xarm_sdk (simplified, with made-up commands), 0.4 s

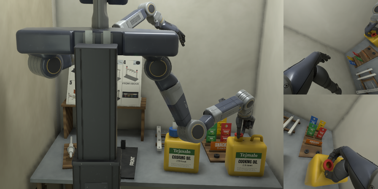R 334 -638 200, 3 4 -100, 88 -47 1, 33, tips 15 22 124, 24 70 125, 6 69 125, -10 43 56, -22 42 51. L 560 -318 582, 36 -10 -93, -14 98 -16, 96, tips 15 12 123, 21 -106 124, 4 -106 125, -13 -107 122, -28 -104 102. Base. Camera -1291 -114 859, 96 -3 -28, -3 -100 2
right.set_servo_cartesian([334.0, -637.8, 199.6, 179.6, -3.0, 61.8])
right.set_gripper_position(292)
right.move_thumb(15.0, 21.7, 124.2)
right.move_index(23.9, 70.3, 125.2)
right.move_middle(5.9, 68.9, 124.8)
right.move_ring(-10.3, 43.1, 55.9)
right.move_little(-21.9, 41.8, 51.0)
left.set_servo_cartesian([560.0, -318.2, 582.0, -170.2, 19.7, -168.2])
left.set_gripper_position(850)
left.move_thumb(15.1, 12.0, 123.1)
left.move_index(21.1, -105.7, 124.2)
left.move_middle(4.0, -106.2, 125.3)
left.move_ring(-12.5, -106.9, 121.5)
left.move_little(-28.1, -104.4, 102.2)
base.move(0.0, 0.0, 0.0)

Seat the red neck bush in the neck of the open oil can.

right.set_servo_cartesian([334.0, -637.7, 198.4, 179.7, -3.0, 61.8])
right.set_gripper_position(377)
right.move_thumb(14.9, 16.3, 124.3)
right.move_index(24.0, 75.6, 125.2)
right.move_middle(5.9, 74.9, 124.8)
right.move_ring(-10.6, 42.6, 56.4)
right.move_little(-21.3, 40.9, 51.8)
left.set_servo_cartesian([560.1, -318.5, 582.2, -170.2, 19.7, -168.2])
